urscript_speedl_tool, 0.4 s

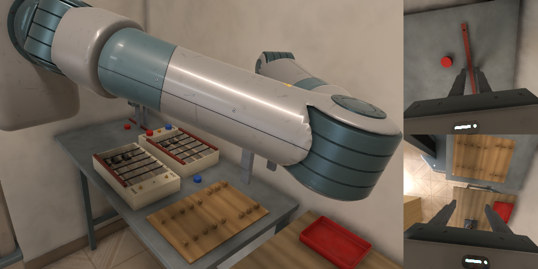R 165 425 649, 0 100 0, 76 0 65, 88. L -278 710 1492, 0 100 0, 75 0 66, 30. Base. Camera 725, 2 45 89, 100 -5 0

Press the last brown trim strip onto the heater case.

speedl(in_tool([0.000, 0.000, 0.000, 0.00, 0.00, 0.00]), a=5) # right
rq_move(79) # right
speedl(in_tool([-0.001, -0.001, 0.014, 0.00, 0.00, 0.00]), a=5) # left
rq_move(196) # left
set_base([0.000, 0.000, 0.000])
